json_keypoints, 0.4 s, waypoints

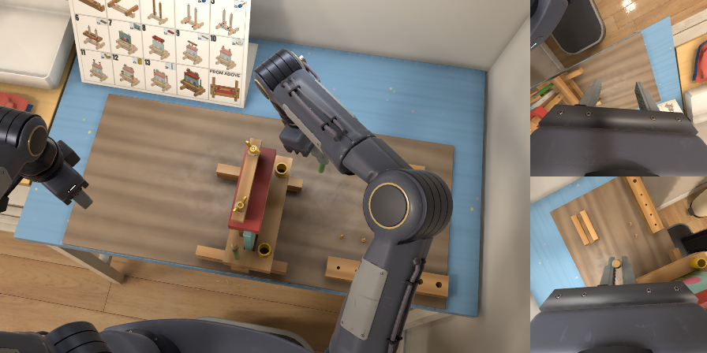R 522 -126 217, -19 -44 -88, -93 36 2, 11. L 342 301 309, -1 0 -100, 50 87 0, 60. Base. Camera 110 -91 1166, 34 7 -94, 18 -98 -1
{"right": {"points": [544.8, -72.8, 322.1, 536.6, -131.7, 216.8, 507.8, -120.6, 217.3]}, "left": {"points": [342.3, 300.9, 429.0, 361.4, 335.5, 308.8, 321.9, 266.2, 309.1]}, "base": [0.0, 0.0, 0.000]}

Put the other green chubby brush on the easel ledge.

{"right": {"points": [572.1, 22.6, 331.0, 562.7, -34.8, 225.6, 543.8, -28.5, 225.7]}, "left": {"points": [342.5, 301.2, 429.0, 361.4, 335.8, 308.9, 321.8, 266.6, 309.2]}}
